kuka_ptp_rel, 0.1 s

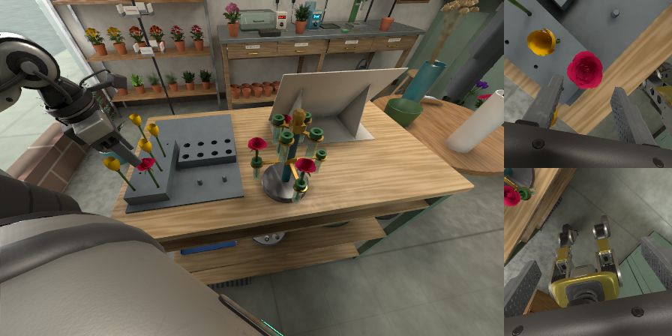R joints 144 30 -104 101 -42 97 -112, 327 -96 422, 0 0 -100, 0 -100 0, 110. L joints 107 123 -93 132 -87 92 -9, 232 440 193, 20 -7 -98, -34 -94 0, 53. Torso joints 472. Base. Head 30 48. Camera 108 39 484, 58 33 -74, 50 -87 0

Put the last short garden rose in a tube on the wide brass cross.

L: PTP_REL {A1 -0.09, A2 -0.08, A3 -0.06, A4 0.14, A5 -0.21, A6 -0.09, A7 -0.05}
